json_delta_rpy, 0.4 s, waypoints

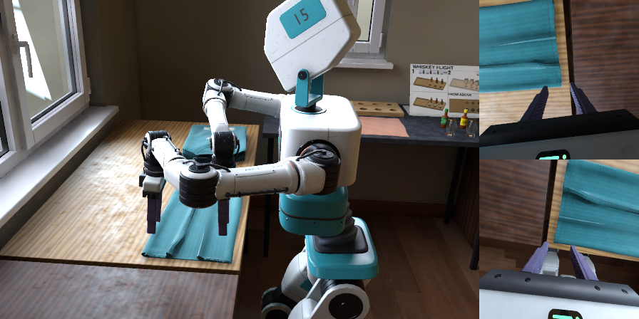R 298 109 903, -1 -1 -100, 1 -100 1, 56. L 503 113 900, 9 -1 -100, -1 100 -1, 56. Base. Camera 183 1360 1651, 5 -92 -39, -100 -7 2

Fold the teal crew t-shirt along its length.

{"right": {"position": {"x": 5.8, "y": -2.5, "z": -105.8}, "rotation": {"roll": -2.2, "pitch": 0.2, "yaw": -1.6}}, "left": {"position": {"x": 5.7, "y": -9.7, "z": -99.7}, "rotation": {"roll": -2.4, "pitch": -0.2, "yaw": -1.4}}}
